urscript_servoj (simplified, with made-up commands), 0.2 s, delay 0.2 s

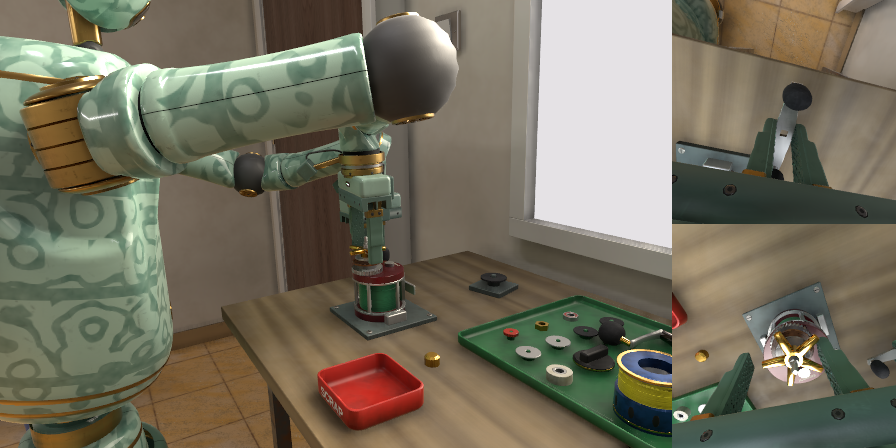R joints 112 37 -102 115 -115 97 -125, 450 -138 923, 1 0 -100, 14 99 0, 66. L joints 77 6 -64 75 107 -131 19, 543 12 856, -1 0 -100, 100 2 -1, 17. Torso joints 253. Base. Camera 97 -799 1146, 40 88 -23, 90 -43 -6
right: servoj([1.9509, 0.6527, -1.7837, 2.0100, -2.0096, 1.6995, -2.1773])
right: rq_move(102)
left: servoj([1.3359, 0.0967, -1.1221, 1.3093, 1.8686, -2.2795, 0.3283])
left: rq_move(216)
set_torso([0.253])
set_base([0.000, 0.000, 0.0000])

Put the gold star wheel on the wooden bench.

right: servoj([1.9496, 0.6465, -1.7824, 1.9970, -2.0047, 1.6992, -2.1845])
left: rq_move(255)
